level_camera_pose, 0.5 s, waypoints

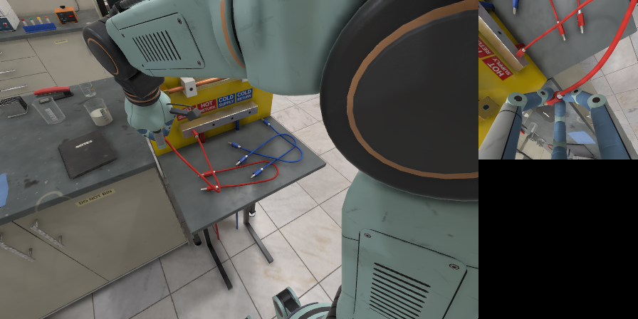R -196 340 402, -15 94 32, -59 18 -79, 12, tips 0 -17 147, 11 9 145, -8 9 143. Base. Head -31 46. Camera 1463, 0 72 69, 100 0 0
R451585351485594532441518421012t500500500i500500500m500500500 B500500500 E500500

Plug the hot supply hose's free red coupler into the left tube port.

R460578358477590537427509432000t500515492i487490491m510490493
